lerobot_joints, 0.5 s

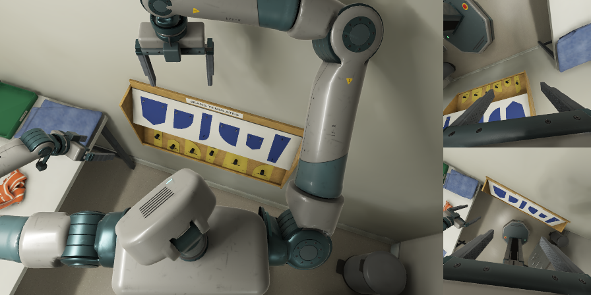R joints 130 12 -85 94 -50 98 -93, 441 38 1500, 0 0 -100, 0 -100 0, 128. L joints -4 93 -18 133 75 -46 13, 441 398 1083, 33 -28 -90, 55 83 -6, 128. Torso joints 901. Camera -15 -57 2142, 39 0 -92, -1 -100 0
{"right_j1.pos": 129.6, "right_j2.pos": 11.6, "right_j3.pos": -85.2, "right_j4.pos": 94.1, "right_j5.pos": -50.0, "right_j6.pos": 98.4, "right_j7.pos": -92.6, "right_grip.pos": 100, "left_j1.pos": -3.7, "left_j2.pos": 93.4, "left_j3.pos": -17.9, "left_j4.pos": 132.7, "left_j5.pos": 74.9, "left_j6.pos": -46.1, "left_j7.pos": 12.7, "left_grip.pos": 100, "t1.pos": 900.5}

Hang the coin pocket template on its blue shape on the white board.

{"right_j1.pos": 129.7, "right_j2.pos": 11.5, "right_j3.pos": -85.2, "right_j4.pos": 94.0, "right_j5.pos": -49.9, "right_j6.pos": 98.5, "right_j7.pos": -92.7, "right_grip.pos": 100, "left_j1.pos": -15.7, "left_j2.pos": 84.7, "left_j3.pos": -27.7, "left_j4.pos": 138.4, "left_j5.pos": 21.7, "left_j6.pos": -31.8, "left_j7.pos": 47.2, "left_grip.pos": 100, "t1.pos": 899.8}
